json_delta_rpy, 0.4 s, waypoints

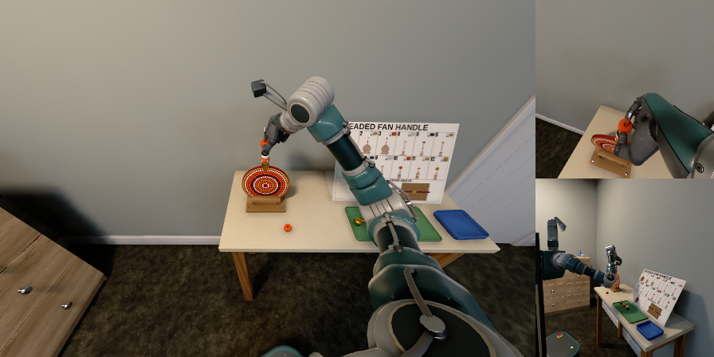R 561 -230 258, 20 38 -90, 89 -46 0, 11, tips 17 27 106, 18 64 107, 7 43 70, -10 40 62, -21 39 56. Base. Head -25 42. Camera 129 -39 555, 67 -31 -67, -42 -91 0

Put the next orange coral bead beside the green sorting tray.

{"arm": {"position": {"x": 1.4, "y": 0.1, "z": 51.6}, "grip": 0.00, "thumb": {"thumb_x": 1.0, "thumb_y": 5.0, "thumb_z": -2.0}, "index": {"index_x": 0.9, "index_y": -7.0, "index_z": -1.7}, "middle": {"middle_x": 0.0, "middle_y": 0.0, "middle_z": -4.1}, "ring": {"ring_x": 0.0, "ring_y": 0.1, "ring_z": -4.1}, "little": {"little_x": 0.0, "little_y": 0.6, "little_z": -3.0}}, "head": {"pan": 0.1, "tilt": 0.0}}
